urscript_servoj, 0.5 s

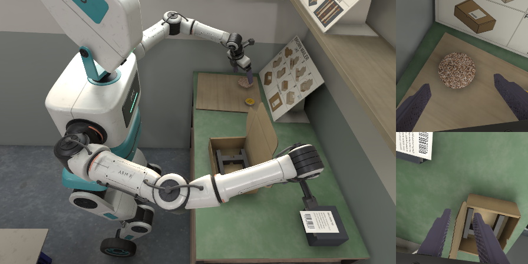R joints 96 26 -70 41 -85 99 -81, 637 -214 225, 9 36 -93, -98 -14 -15, 40. L joints 104 59 -112 75 -103 67 -122, 606 520 97, 36 28 -89, 61 -79 0, 113. Torso joints 305. Base. Camera 372 -629 897, 1 66 -75, 100 6 6
servoj([1.6834, 0.4490, -1.2137, 0.7235, -1.4768, 1.7210, -1.4091]) # right
rq_move(176) # right
servoj([1.8207, 1.0378, -1.9634, 1.3126, -1.7998, 1.1607, -2.1355]) # left
rq_move(31) # left
set_torso([0.305])
set_base([0.000, 0.000, 0.0000])

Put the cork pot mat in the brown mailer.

servoj([1.6833, 0.4485, -1.2137, 0.7227, -1.4766, 1.7213, -1.4097]) # right
servoj([1.8016, 1.0326, -1.9572, 1.2526, -1.8082, 1.1275, -2.1597]) # left
set_base([0.000, 0.000, 0.0003])
